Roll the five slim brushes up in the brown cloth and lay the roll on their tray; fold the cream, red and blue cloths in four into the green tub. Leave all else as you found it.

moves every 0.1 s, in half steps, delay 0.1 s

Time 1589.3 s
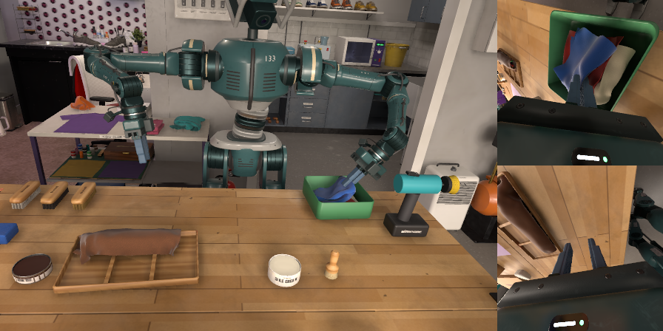C526 R426613484519597484497517598030e371552552 L586634499439579493578562509003e637562571

L510506502501500497500
L510506502
L510508502501500497500
L510508502500500496500
L510506502500500496500
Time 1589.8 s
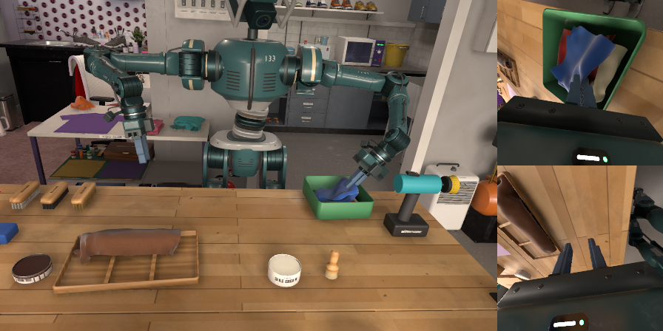C526 R426613484519597484497517598030e371552552 L588636500441580493580560510003e637562571

L510506502500500496500
L510508502500500496500
L510508502500500496500
hold
hold
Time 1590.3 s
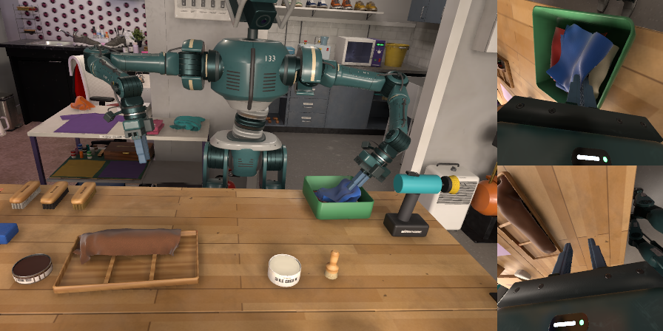C526 R426613484519597484497517598030e371552552 L591638501444583493582556510003e637562571

hold
L502504499501500497500
L503508501501500493510
L503506501500500496504
L500502500
L500500500500500500497
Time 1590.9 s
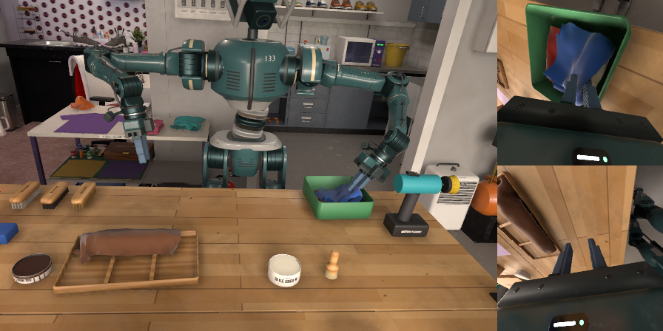C526 R426613484519597484497517598030e371552552 L592639501447585494584553510013e637562571

hold
hold
L500500500500500500497
hold
L500500500500500500503
